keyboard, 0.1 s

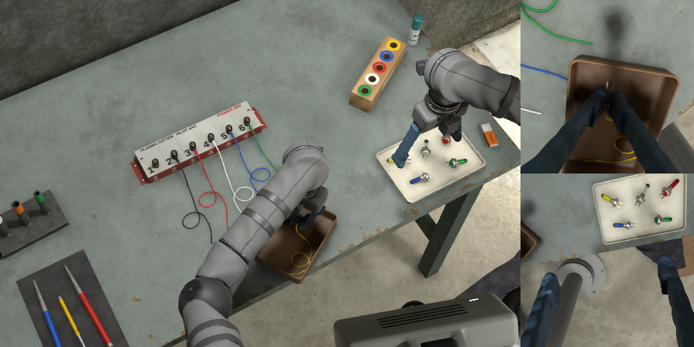R 337 1390 825, 0 100 0, 89 0 45, 124. L 81 1596 755, -1 100 0, 87 1 -50, 5. Camera 1624, 0 88 48, 100 0 0

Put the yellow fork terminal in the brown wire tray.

L> z27
